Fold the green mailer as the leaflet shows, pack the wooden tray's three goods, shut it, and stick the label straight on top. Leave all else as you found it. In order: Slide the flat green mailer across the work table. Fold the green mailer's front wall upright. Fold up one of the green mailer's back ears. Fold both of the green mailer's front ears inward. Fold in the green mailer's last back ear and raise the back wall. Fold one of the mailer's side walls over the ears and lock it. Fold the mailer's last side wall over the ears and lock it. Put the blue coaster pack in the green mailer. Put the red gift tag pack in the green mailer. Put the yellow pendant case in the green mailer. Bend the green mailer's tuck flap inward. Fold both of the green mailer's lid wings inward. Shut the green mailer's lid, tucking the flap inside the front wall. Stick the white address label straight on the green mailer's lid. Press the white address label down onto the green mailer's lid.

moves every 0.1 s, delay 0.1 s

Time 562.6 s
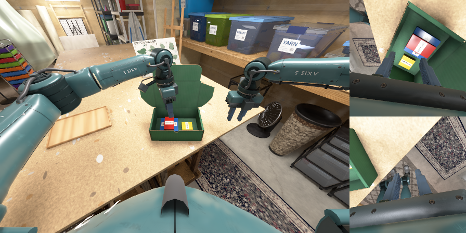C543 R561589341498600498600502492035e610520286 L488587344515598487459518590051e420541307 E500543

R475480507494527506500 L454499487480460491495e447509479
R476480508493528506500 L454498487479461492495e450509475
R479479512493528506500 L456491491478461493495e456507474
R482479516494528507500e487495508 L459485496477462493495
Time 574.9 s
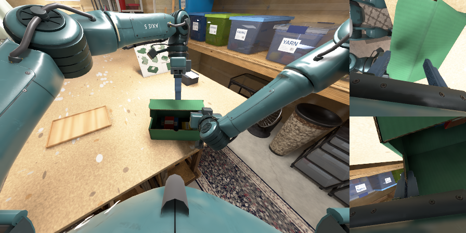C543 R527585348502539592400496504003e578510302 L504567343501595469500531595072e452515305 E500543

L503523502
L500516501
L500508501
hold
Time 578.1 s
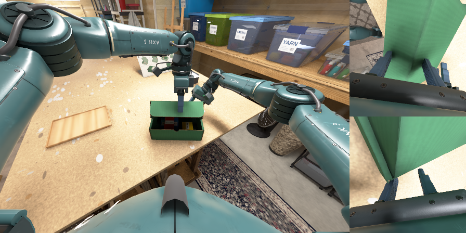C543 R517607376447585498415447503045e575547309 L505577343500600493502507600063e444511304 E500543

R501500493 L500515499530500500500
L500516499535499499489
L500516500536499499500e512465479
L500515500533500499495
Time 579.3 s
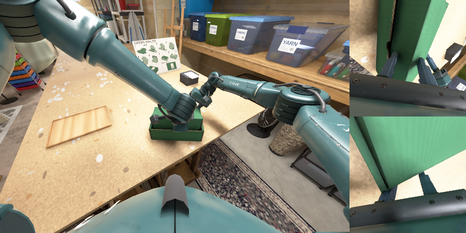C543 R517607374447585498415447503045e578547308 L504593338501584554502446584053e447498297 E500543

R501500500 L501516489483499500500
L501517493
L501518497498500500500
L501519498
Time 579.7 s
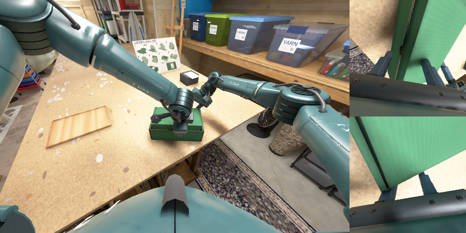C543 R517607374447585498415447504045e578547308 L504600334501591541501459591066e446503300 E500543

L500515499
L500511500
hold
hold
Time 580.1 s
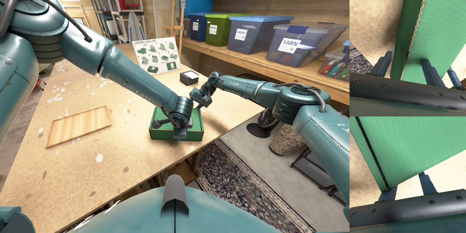C543 R517607374447585498415447504045e578547308 L504604334501591541501459591067e447505301 E500543

hold
R506493505 L495495500
R513484509 L488486501e487488494
R520470509 L479471502
R525461505501498500460 L474463500499500499472
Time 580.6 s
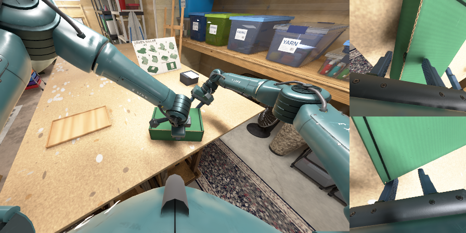C543 R521602376447585498415447504045e578544308 L501600334501591541501459591066e441500298 E500543

R525462499506489497460 L474473500493502492500
R521471492512479494460 L476490500487504485500
R518476488514475493467 L474496505486504478500
R516478483514475493500 L472491510488503473500
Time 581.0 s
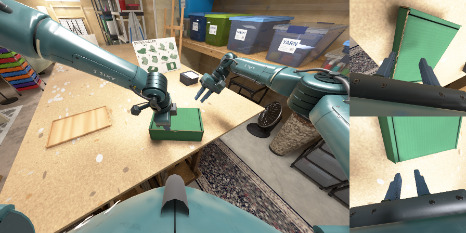C543 R531587375453588499414453479020e586535305 L490590334518594529499471596044e414504294 E500543

R511482476514475493500 L467484517494501469500
R505486471514475492500e526482484 L459479525501498467500
R500491468514475492500 L447476534510493468500
R496494467514474493500 L438476539516489472500
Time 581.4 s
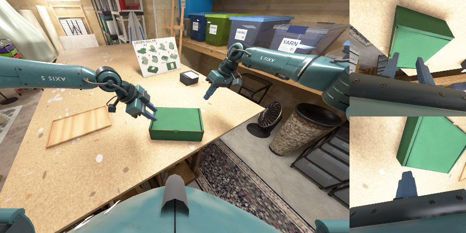C543 R535579364463593503426473439000e598528298 L474583343560576525486479597038e382526279 E500543

R496496466514474493500 L441481533517488481500
R496496466513475493500 L449487525515488489500
R496496467513475493500 L455489521514488493500
R495495467514475493500 L455491520514488494500
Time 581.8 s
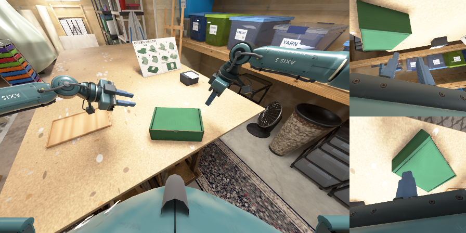C543 R534578349471595511454496412000e606525292 L449575356569550553462463585038e372538263 E500543

R495495466514475493500 L455493518514487497500
R495496467513475493500e514494485 L454495515513486500500
R496496469512477493500e511493487 L454495513513486502500
R497497473511480494500e509496489 L456496512513486502500
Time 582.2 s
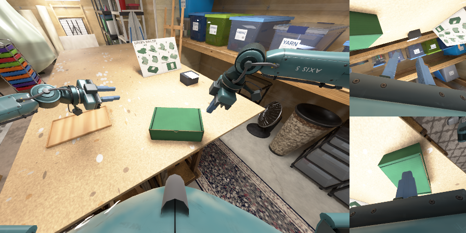C543 R532576334475594522491521403000e612522286 L428572364557534574446448566038e368542253 E500543

R497498483507487497500 L470497511511489504500
R499499491503493498500 L485498510508492506500
R499499495502496499500 L494497509507494507500
R499499495502496499500 L494497509508494507500
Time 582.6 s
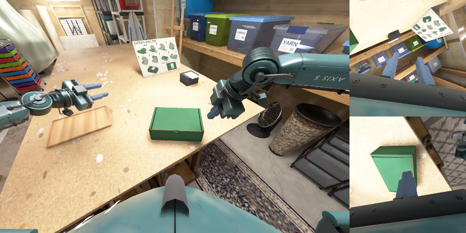C543 R531575328476593528509531405000e614522283 L417571368543525587441435548038e368540252 E500543

R499500495502496499500 L492496508508493507500
R500500497 L488499509508491511500
L483504510507487515500e506481512
L480507510506484519500e507488515
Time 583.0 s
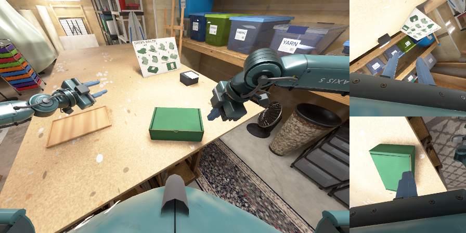C543 R531575326476593529514533407000e615522283 L413569372529519594447422532038e370531257 E500543

L479512507503483521500e507492515
L481515503500484521500e507494515
L484517499497486520500e506497513
L489514498496489516500e504500510
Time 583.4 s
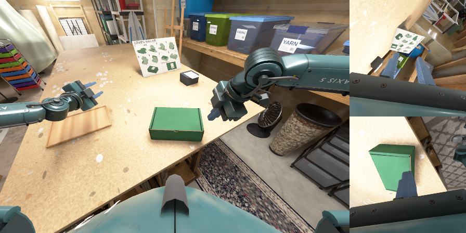C543 R531574326476593529513533406000e615522283 L404575374499521598468407519038e373528263 E500543

L495508499
L499502500499499502500
hold
hold
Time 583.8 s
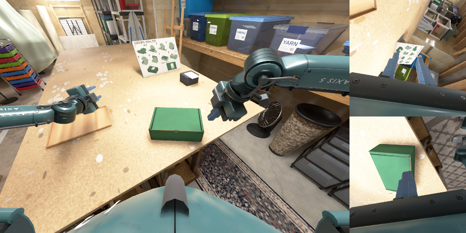C543 R531575326476593529513533406000e615522283 L402578374490523597476405520038e373529264 E500543

B501498499
B503494494
B507487486
B511480478
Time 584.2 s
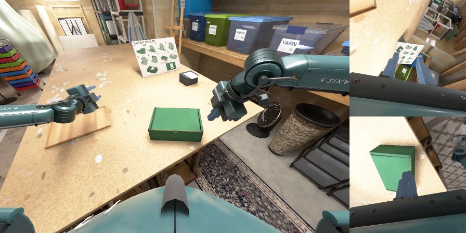C543 R531575326476593529513533406000e616522283 L402578374490523597476405521038e375529266 E500543

B514473473
B516470469
B517467466
B518467466
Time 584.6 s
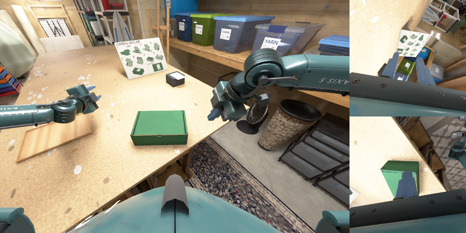C543 R531575326476593529513533406000e617522282 L402578374490523597476405521038e376529267 E500543

B517468467
B515472470
B512476475
B509482481
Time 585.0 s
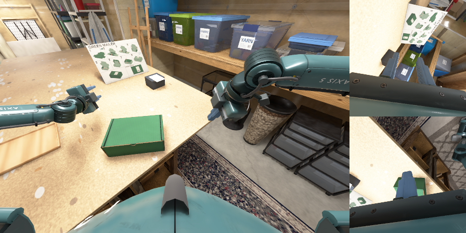C543 R531575326476593529513533406000e614522282 L402578374490524597476405521038e373529264 E500543

B506490489
B503496495
B505496498
B512490496
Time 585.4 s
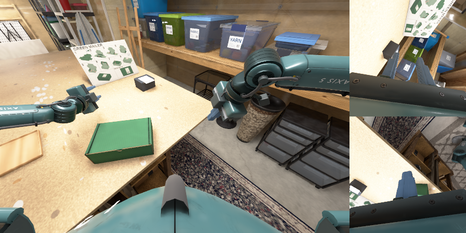C543 R531575326476593529513533406000e615522283 L402578374490523597476405521038e374529265 E500543

B521482493
B528476490
B533471488
B536468486
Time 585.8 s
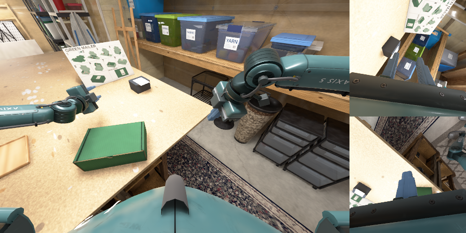C543 R531575326476593529513533406000e617522284 L402578374490523597476405521038e375529267 E500543

B537466486
B537467486
B535469487
B531473489
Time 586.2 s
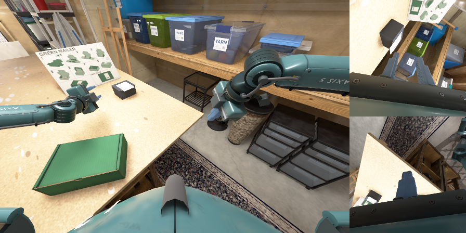C543 R531575326476593529513533406000e616522284 L402578374490523597476405521038e375529266 E500543

B526477491
B519484493
B510491496
hold
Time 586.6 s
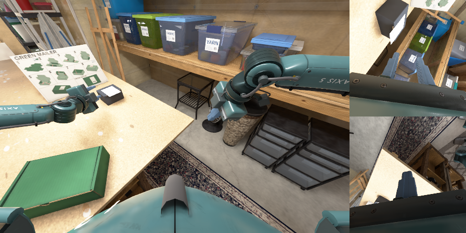C543 R531575326475593529513532406000e614522282 L402578374490524597476405521038e373529264 E500543

hold
hold
hold
hold
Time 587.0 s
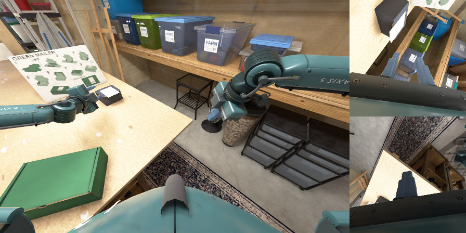C543 R531575326476593529513533406000e615522283 L402578374490523597476405521038e373529264 E500543

hold
hold
E505498
E526489
E557477
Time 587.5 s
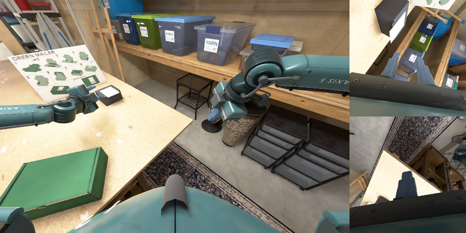C543 R532575325476593529512533406000e615522281 L404578375491523597477405521038e374529266 E501543

E585465
E597460
E588463
E560475
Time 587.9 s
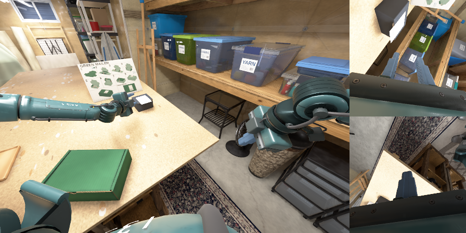C535 R564578308487593536480533408000e627526238 L460581398525523594485405528038e394532305 E521534

hold
hold
hold
hold
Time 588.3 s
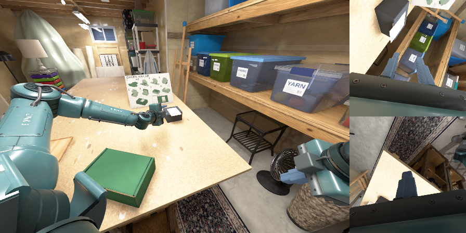C531 R575580297493593537466533412000e627527218 L487583402539523589489405530038e408534320 E529531

hold
hold
L504505507e506504505
L509511514e513508510
L512516520500499500500e517515513
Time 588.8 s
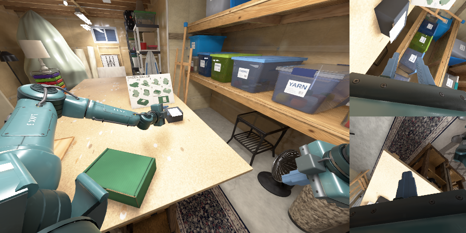C531 R576580296493593537465533412000e627527218 L489585405539523589489405530038e411535323 E530531

L514517523e520518514
L512514520501499500500e517516511
L508510514
L504506507
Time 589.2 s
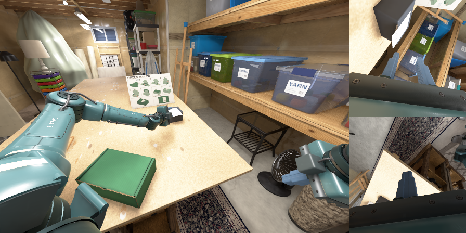C531 R576580296493593537465533412000e627527218 L494591413538523590489405529038e418542328 E530531

hold
hold
hold
hold
L500506502500500500497
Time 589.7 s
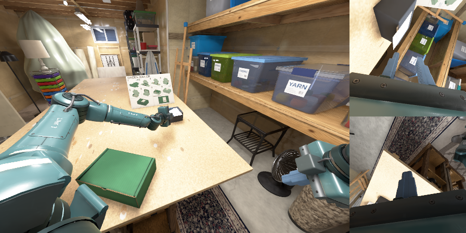C531 R576580296493593537465533412000e627527218 L494592414538523590489405529038e419542328 E530531

L501513503
L502522505
L504525509
L506522515
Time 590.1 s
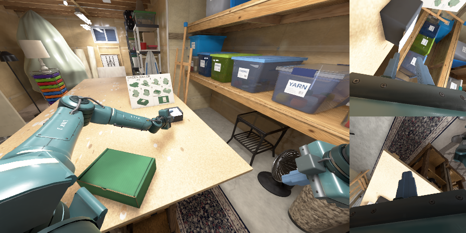C531 R576580296493593537465533412000e627527218 L495600416538523590489405529035e423547330 E530531

L509516520
L510509522
L509503521
L507501517
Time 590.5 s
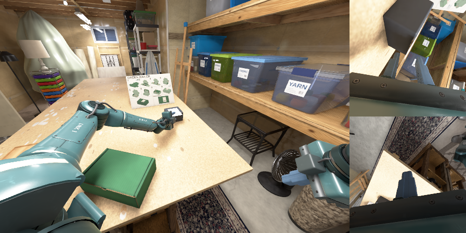C531 R576580296493593537465533412000e627527218 L499605425538522590489405528035e430551333 E530531

L506500512499500500483
L504497505
L501494499
L500496497
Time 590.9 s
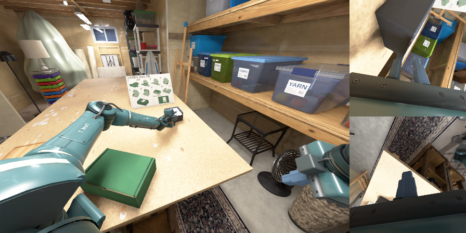C531 R576580296493593537465533412000e627527218 L501604429538523589489405529019e435552334 E530531

hold
hold
L500500500500500500482
hold
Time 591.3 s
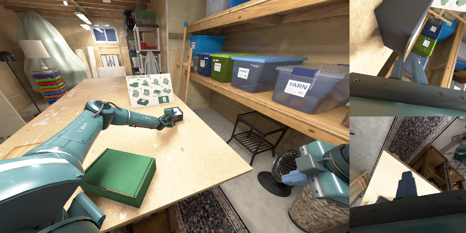C531 R576580296493593537465533412000e627527218 L501604428538523590489405529017e434551334 E530531

hold
hold
hold
hold
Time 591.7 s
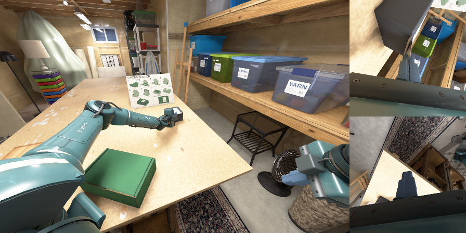C531 R576580296493593537465533412000e627527218 L501604428538523590489405529000e434551334 E530531

L500498500
L500495500
L500491501
L499488502
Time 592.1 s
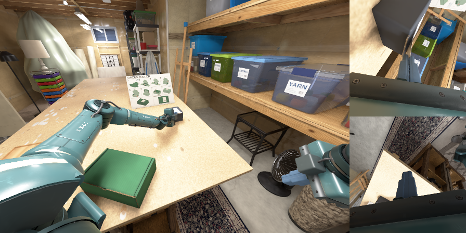C531 R576580296493593537465533412000e627527217 L501602428538523590489405529000e434551334 E530531

L499484503
L498480504
L499477504
L499474503
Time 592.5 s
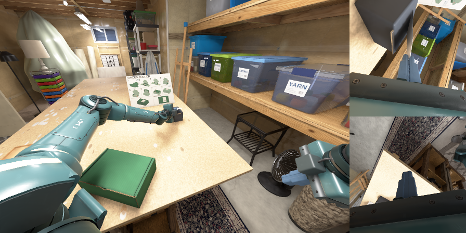C531 R576580296493593537465533412000e627527218 L500593430538523590489405529000e432545334 E530531

L500474500
L499476494
L492485476e475490491
L484495459e462498486
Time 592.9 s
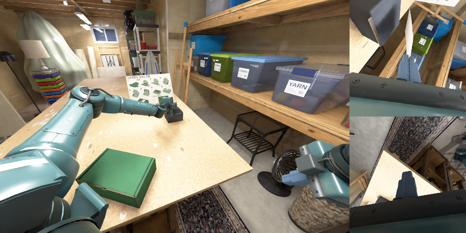C531 R576580296493593537465533412000e627527218 L499584425538523590489405530000e426538331 E530531

L479498451501500500500
L480498451
L482499453
L484500459
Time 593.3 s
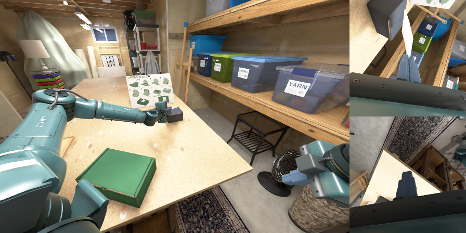C531 R576580296493593537465533412000e627527218 L490583404538523590489405529000e409539322 E530531

L487500469
L491500478
L496500489
L499500497
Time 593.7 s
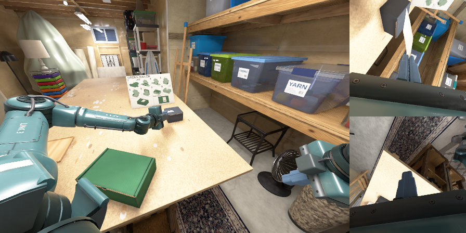C531 R576580296493593537465533412000e627527218 L486582394538523590489405529000e402541317 E530531

hold
hold
hold
hold
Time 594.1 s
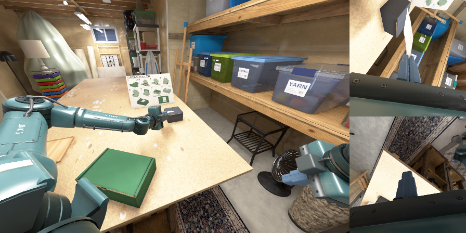C531 R576580296493593537465533412000e627527218 L486582394538523590489405529000e402541317 E530531

hold
L499500500
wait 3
B498501503
B492502513
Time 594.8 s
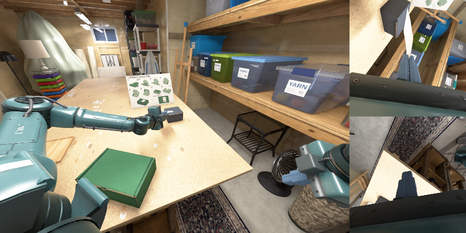C531 R576580296493593537465533412000e627527217 L486582394538523590489405529000e401541316 E530531

B484502528
B476503542
B470504553
B465504562
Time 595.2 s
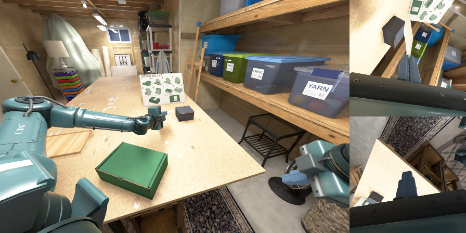C531 R576580296493593537465532412000e627527218 L486582394538523590489405529000e401541316 E530531

L500500500 B462504568
B460505572
B460505571
B462504567
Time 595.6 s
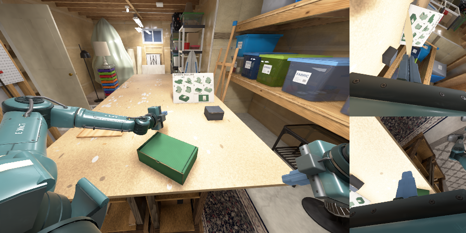C531 R576580296493593537465532412000e627527218 L486582394538523590489405529000e402541317 E530531

B466504560
B472503551
B478503540
B486502526
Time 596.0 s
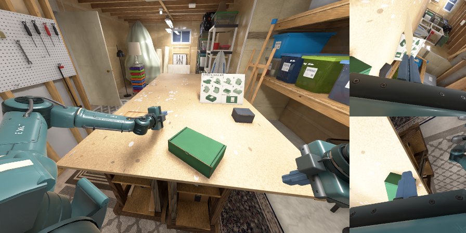C531 R576579296493593537465533412000e627527218 L486582394538523590489405529000e402541317 E530531

B494501512
hold
hold
hold
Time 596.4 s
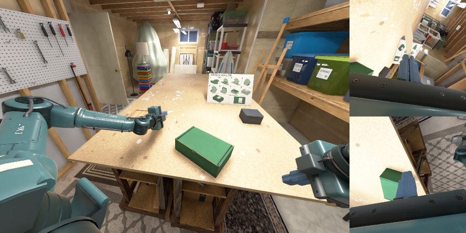C531 R576580296493593537465533412000e627527217 L486582394538523590489405529000e401541317 E530531

hold
hold
E487508
E465521
